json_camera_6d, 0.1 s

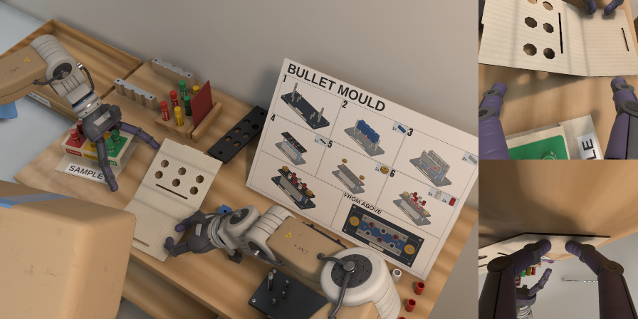R -131 155 1159, -64 13 76, -49 69 -53, 16, tips 0 -17 145, 0 16 146. L -233 9 1244, 56 77 31, -51 61 -61, 126, tips 0 74 146, 0 -74 147. Base. Camera 1009, -3 -63 -77
{"right": {"position": [-0.131, 0.155, 1.159], "rotation": [0.593, 0.713, 0.373, -0.493, 0.688, -0.533], "gripper": 0.016, "thumb": [0.000, -0.017, 0.145], "index": [0.000, 0.016, 0.146]}, "left": {"position": [-0.233, 0.009, 1.244], "rotation": [0.656, -0.183, -0.732, -0.508, 0.611, -0.607], "gripper": 0.126, "thumb": [0.000, 0.074, 0.146], "index": [0.000, -0.074, 0.147]}, "base": [0.000, 0.000, 0.000]}

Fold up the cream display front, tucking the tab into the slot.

{"right": {"position": [-0.128, 0.167, 1.171], "rotation": [0.605, 0.717, 0.345, -0.499, 0.680, -0.537], "gripper": 0.046, "thumb": [0.000, -0.031, 0.150], "index": [0.000, 0.031, 0.151]}, "left": {"position": [-0.227, 0.013, 1.243], "rotation": [0.659, -0.189, -0.728, -0.500, 0.613, -0.611], "gripper": 0.108, "thumb": [0.000, 0.062, 0.146], "index": [0.000, -0.062, 0.147]}, "base": [0.000, 0.000, 0.000]}
